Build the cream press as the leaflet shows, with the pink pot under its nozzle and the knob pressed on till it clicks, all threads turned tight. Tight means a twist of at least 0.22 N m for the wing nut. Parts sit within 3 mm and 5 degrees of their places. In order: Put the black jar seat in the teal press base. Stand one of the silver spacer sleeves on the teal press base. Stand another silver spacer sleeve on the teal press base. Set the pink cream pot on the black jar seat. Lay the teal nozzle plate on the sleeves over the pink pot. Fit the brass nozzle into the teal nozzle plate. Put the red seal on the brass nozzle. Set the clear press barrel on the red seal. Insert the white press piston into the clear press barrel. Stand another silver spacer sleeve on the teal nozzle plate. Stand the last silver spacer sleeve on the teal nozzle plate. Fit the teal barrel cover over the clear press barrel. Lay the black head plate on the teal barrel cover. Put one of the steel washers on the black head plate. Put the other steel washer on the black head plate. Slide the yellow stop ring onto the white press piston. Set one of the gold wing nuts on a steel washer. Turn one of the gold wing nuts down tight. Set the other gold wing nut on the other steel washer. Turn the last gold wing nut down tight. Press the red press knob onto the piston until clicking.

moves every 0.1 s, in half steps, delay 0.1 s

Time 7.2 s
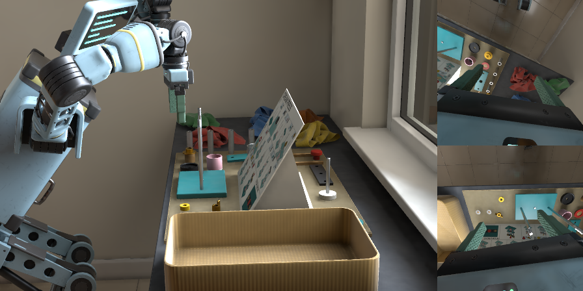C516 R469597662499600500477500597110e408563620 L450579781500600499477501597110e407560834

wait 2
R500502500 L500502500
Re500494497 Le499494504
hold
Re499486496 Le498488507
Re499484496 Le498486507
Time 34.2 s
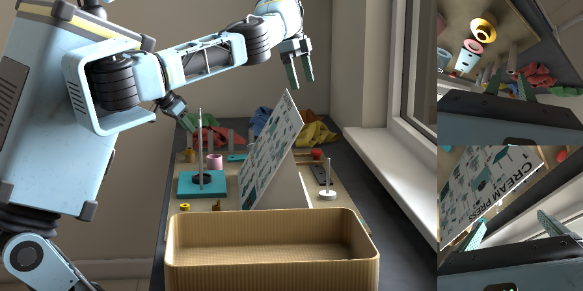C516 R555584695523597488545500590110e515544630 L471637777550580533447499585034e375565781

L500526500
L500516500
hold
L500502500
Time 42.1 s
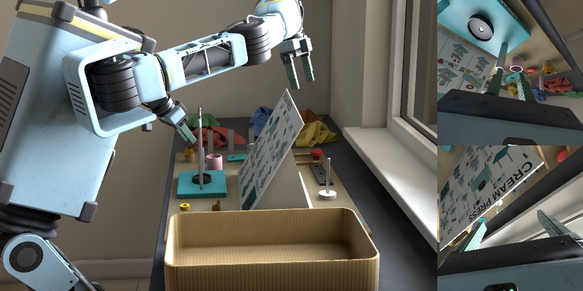C516 R555584695523597488545500590110e515545630 L473626718550581531448499585031e416560772

L494502600
L511502601
L526502601e430484520
L535502599499498499500
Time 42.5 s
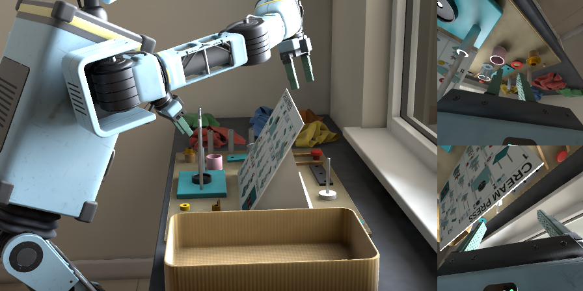C516 R555584695523597488545500590110e515545630 L473627740549581531448499585031e397557779

L541500597
L544498594501500499503
L544500594
L543502590
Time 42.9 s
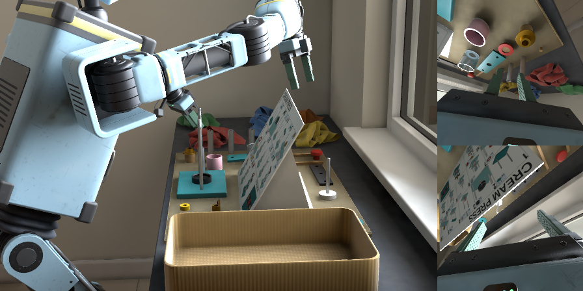C516 R555584695523597488545500590110e515545630 L481627761549581532447499585034e391556780

L537508575e509496497
L529514556
L517516534
L504518516
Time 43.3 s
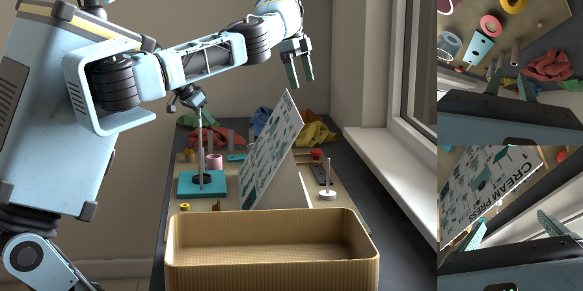C516 R555584695523597488545500589110e515544630 L488629776549581532447499585034e392556780

hold
hold
hold
L501506499
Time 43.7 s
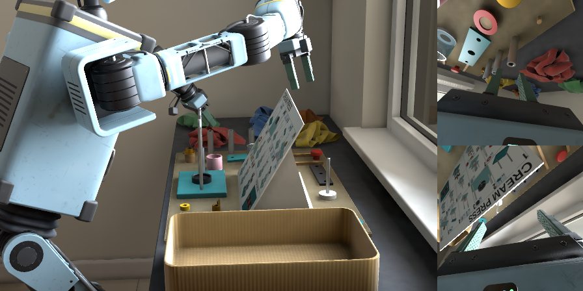C516 R555584695523597488545500589110e515544630 L488631777549581532447499585034e393557780

L501514499500498497500
L501524499
L500530497
L500534497
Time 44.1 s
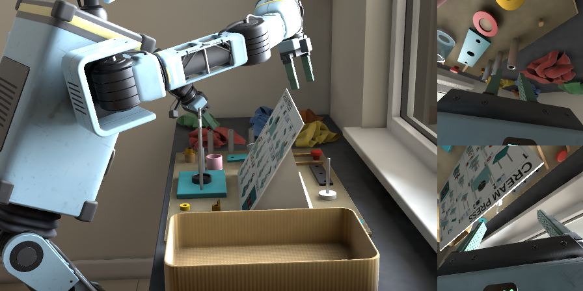C516 R555584695523597488545500590110e515544630 L488634777550580532447499584034e394560780

L500532500
L500526500
L500516500
L500508500
